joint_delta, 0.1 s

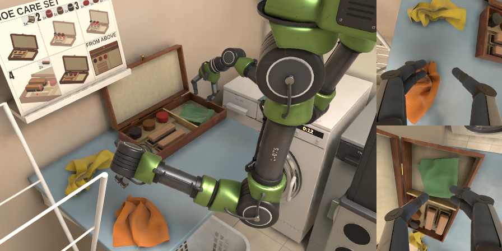R joints 5 11 96 21 -55 156, 649 -230 1016, 25 7 -97, -93 -25 -26, 40, tips 0 -29 145, 12 28 147, -12 29 147. L joints 28 -3 111 55 -98 70, 510 296 1022, 49 -9 -87, 6 -99 13, 50, tips 0 34 146, 12 -33 146, -12 -33 147. Torso joints 769. Base. Camera -179 808 1815, 53 -61 -59, -75 -66 -1

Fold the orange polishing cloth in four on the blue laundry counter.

R504492510512482467497t500503500i500498500m500497500 L500499501498505514491t500495500i500505500m500505500 B500500500
